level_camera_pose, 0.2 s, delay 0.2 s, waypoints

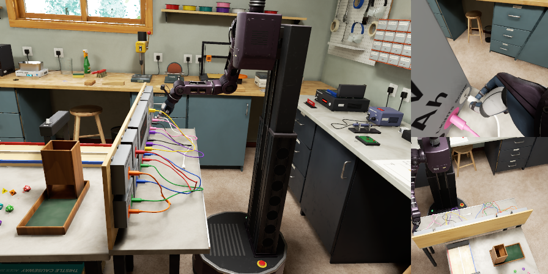R -227 531 1570, -46 74 -48, -18 45 87, 1, tips 17 31 104, 13 52 105, 6 37 55, -9 36 48, -18 34 44. Base. Camera 611, 2 38 93, 100 -6 0
R443633642454574452482545587001t500500500i500500500m500500500r500500500l500500500 B500500500

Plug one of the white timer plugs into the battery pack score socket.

R442633642454574452483546587000t499506498i501493498 B500499500
